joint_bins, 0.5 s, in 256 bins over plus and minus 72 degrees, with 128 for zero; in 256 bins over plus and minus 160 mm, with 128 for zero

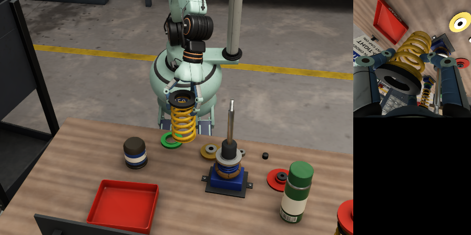R joints -13 -4 116 -25 40 -70, 442 41 303, 38 -15 -91, -11 97 -21, 61, tips 0 -48 146, 22 13 143, -36 22 146. Torso joints 166. Base. Camera 1410 129 1097, -75 -9 -65, -8 100 -4

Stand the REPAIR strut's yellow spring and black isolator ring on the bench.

130 142 140 105 107 160 81 128 128 128 128 128 128 128 128 128 128 128 128 128
